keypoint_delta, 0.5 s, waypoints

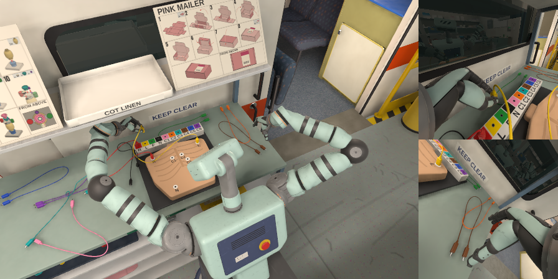R 224 956 852, 0 100 0, -44 0 90, 81, tips 13 -10 103, 18 89 104, 3 90 105. L -335 946 872, 69 72 10, 4 10 -99, 2, tips 14 -27 104, 13 -47 105, 6 -38 53. Base. Camera 1096, -1 76 65, 100 2 0

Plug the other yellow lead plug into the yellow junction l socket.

R500500500500500500500500500 L493552503502497482502503474t503478492i504521489m500500500 B500500500
